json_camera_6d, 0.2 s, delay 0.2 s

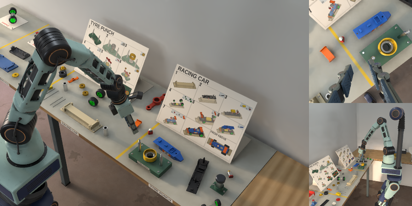R -96 98 1769, 24 63 74, 45 60 -66, 39. Base. Camera 1414, 2 -74 -67
{"arm": {"position": [-0.096, 0.098, 1.769], "rotation": [0.861, -0.490, 0.140, 0.451, 0.604, -0.657], "gripper": 0.039}, "base": [0.000, 0.000, 0.000]}

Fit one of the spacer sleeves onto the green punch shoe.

{"arm": {"position": [-0.163, 0.083, 1.807], "rotation": [0.694, -0.646, 0.317, 0.696, 0.492, -0.523], "gripper": 0.036}, "base": [0.000, 0.000, 0.000]}
